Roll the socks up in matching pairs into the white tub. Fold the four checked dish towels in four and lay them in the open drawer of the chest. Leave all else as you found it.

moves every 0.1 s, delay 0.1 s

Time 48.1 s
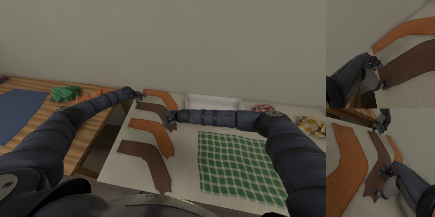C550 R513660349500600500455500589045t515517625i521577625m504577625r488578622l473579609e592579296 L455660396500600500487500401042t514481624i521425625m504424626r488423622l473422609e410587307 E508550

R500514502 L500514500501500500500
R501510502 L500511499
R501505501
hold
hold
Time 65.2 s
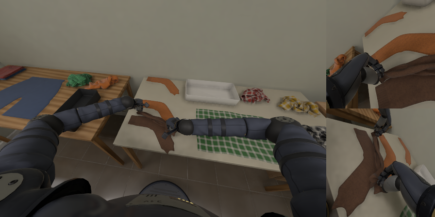C550 R512655330500600500455500589000t514546622i517560625m503559625r488554622l473556609e599582292 L460655371500600500486500401000t514455622i520443626m504445624r488450622l472448609e396587296 E508550

R491507486e495509499 L489507488
R492506487e495509499 L489506489
R493505488e496508499 L490506490
R494505489e496507499 L491505491
R494505489e496506499 L492504491
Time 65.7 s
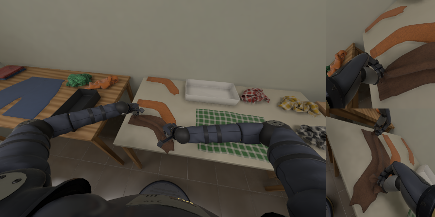C550 R508659323500600500455500589000t514546622i517560625m503559625r488554622l473556609e596587291 L453659365500600500487500401000t514455622i520443626m504445624r488450622l472448609e390586291 E508550

R494504490e496505499 L492503492
R495503491 L493503493
R496503492 L494503494
R496502493 L494503494
R497501496
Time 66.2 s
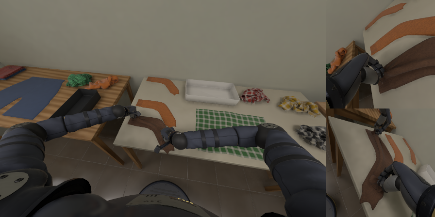C550 R505661318500600500455500589000t514546622i517560625m503559625r488554622l473556609e594590291 L449661361500600500487500401000t514455622i520443626m504445624r488450622l472448609e387586288 E508550

hold
hold
L500500500
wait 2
R501496499 L500499498
R502492498500500501500 L501497497
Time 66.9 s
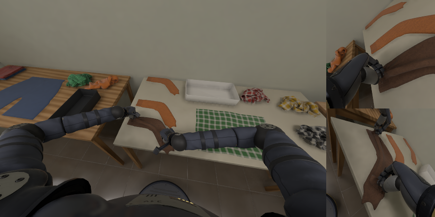C550 R504661317500600500455500589000t514546622i517560625m503559625r488554622l473556609e593591290 L448662360500600500487500401000t514455622i520443626m504445624r488450622l472448609e386585287 E508550

R502490497 L501496496
R503490496 L501496496
R504492494 L501497497499499501500
R504495492 L501498498
R505499489 L501499499500500500500
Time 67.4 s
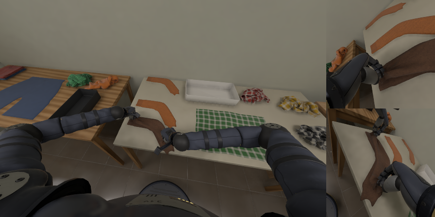C550 R506657314499600500455499589000t514546622i517560625m503559625r488554622l473556609e597589290 L449660358499600499487499401000t514455622i520443626m504445624r488450622l472448609e386585286 E508550

R507503487e506501496
R505506491 L500501500
R501508497 L499503500
R499510501 L499505501
R498510504 L499506501
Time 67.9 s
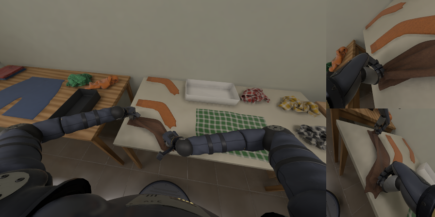C550 R508659310499600500455500589000t514546622i517560625m503559625r488554622l473556609e598590288 L449660358500600500487500401000t514455622i520443626m504445624r488450622l472448609e386585286 E508550

R497510505 L498506501
R497510506 L498507501
R498506504
R499502502 L500502500
hold
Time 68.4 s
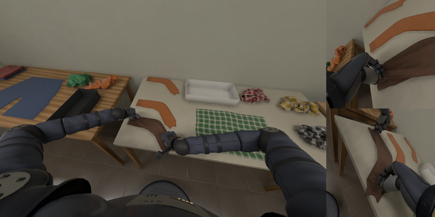C550 R506663313499600500455500589000t514546622i517560625m503559625r488554622l473556609e596592288 L448663359500600500487500401000t514455622i520443626m504445624r488450622l472448609e387586286 E508550

hold
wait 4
R501501500
Rt505524487i503481493m501491497 Lt505474486i499520491m500508496r500499500l500499500
Rt502508496i503488497m501495498r500502500l500502500 Lt503491496i500510496m500503499r500495500l500495500
Rt500493502i502496500m501498500r500504500l500504500 Lt502505502i502502499m500498501r500492500
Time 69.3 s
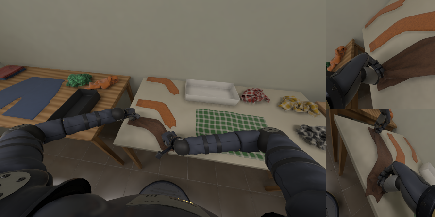C550 R506664313499600500455500589000t516546622i520560625m503558625r488554622l473556609e596592288 L448663359500600500487500401000t513455622i518443626m503445624r488450621l472448609e386586286 E508550

Rt499491502i500498500m501499500 Lt503509503i503500500l500495500
Rt499491502 Lt502509503m501498501l500495500
Rt499491501i501501500m500502500r500503500l500502500 Lt501508501i500498500m500498500r500498500l500496500
Rt500493501i501503500m500503500r500503500l500503500 Lt500505500i500496500m500496500r500496500l500495500
Rt500497500i500503500r500503500
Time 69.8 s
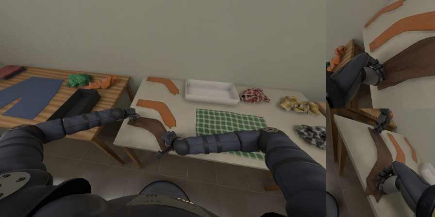C550 R506664313499600500455500589009t515534624i521558625m504558625r488559622l472561609e596592288 L448663359500600500487500401009t516466625i521442626m504442625r488442621l472440609e387586286 E508550

R500501500 Lt499501500
Rt500499500i500503500m500503500r500502500l500502500 Lt500501500i500498500m500498500r500498500l500498500
Rt500497500i500503500m500504500r500503500l500503500 Lt500503500i500497500m500497500r500497500l500497500
Ri500503500l500503500 Ll500497500
Rt500497500 Lt500502500
